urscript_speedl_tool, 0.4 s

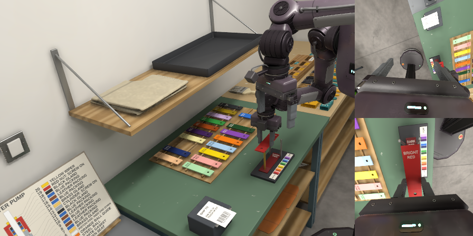R 268 755 1130, 0 100 0, 79 0 -62, 39. L 220 461 817, 0 100 0, -45 0 89, 110. Base. Camera 909, -6 47 88, 99 13 0

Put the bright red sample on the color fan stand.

speedl(in_tool([-0.003, 0.001, 0.001, 0.00, 0.00, 0.00]), a=5) # right
rq_move(187) # right
speedl(in_tool([0.003, -0.003, 0.002, 0.00, 0.00, 0.00]), a=5) # left
rq_move(0) # left
set_base([-0.110, -0.054, 0.000])
